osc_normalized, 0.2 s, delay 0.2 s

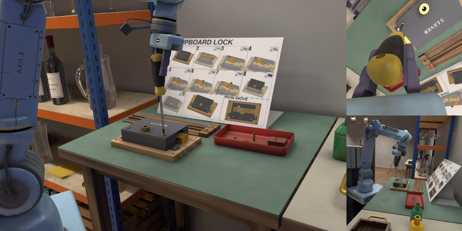R 428 54 233, -27 -1 -96, -2 100 0, 31. Base. Camera 124 -684 375, 40 86 -32, 90 -44 -7

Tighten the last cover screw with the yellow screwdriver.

[0.002, -0.002, 0.049, 0.003, -0.001, 0.008, 0.99, 0.000, 0.000, 0.000]
